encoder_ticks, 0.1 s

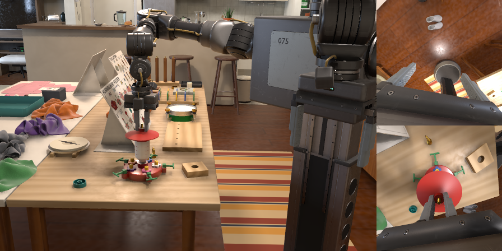R joints 118 74 -128 127 -77 -1 104, 369 -461 181, 0 0 -100, -60 80 0, 21. L joints 125 34 -113 97 -84 27 148, 544 294 369, 0 0 -100, 0 -100 0, 110. Torso joints 793. Base. Camera 1126 558 597, -66 -69 -31, -72 69 2
3389,2889,594,3495,1177,2036,3231,21,3467,2438,758,3147,1090,2358,3730,110,793,0,0,2048

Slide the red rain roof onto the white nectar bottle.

3368,2886,591,3486,1193,2022,3224,36,3467,2438,757,3146,1090,2358,3730,110,793,0,0,2048
